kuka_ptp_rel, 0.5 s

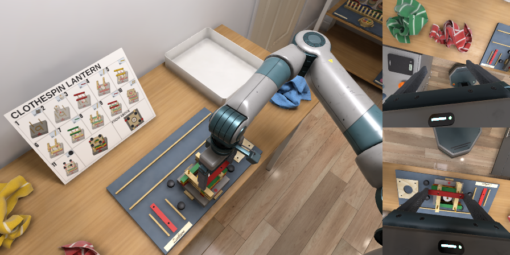R joints 95 55 -93 127 -87 89 -84, 481 -258 136, 0 0 -100, 39 92 0, 114. L joints 111 35 -98 80 -74 97 -135, 677 245 304, 0 0 -100, 0 -100 0, 128. Torso joints 726. Base. Camera 444 99 898, 18 -52 -83, -93 -37 3

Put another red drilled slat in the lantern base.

R: PTP_REL {A1 -0.39, A2 0.01, A3 -0.16, A4 -0.04, A5 -0.47, A6 -0.24, A7 -0.05}
R: GRIP(104.0)
